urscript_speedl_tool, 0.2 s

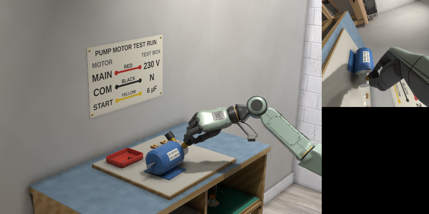R 111 628 1576, -57 71 42, -80 -36 -48, 13, tips 20 34 148, 21 76 149, 8 55 76, -14 51 68. Base. Camera 751, 0 30 95, 100 0 0

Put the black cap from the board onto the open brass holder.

speedl(in_tool([-0.001, 0.001, -0.001, 0.00, -0.02, 0.83]), a=5)
rq_move(255)
set_thumb([-0.001, 0.018, -0.001])
set_index([0.002, -0.014, -0.003])
set_middle([0.000, 0.000, 0.000])
set_ring([0.000, 0.000, 0.000])
set_base([0.000, 0.000, 0.00])
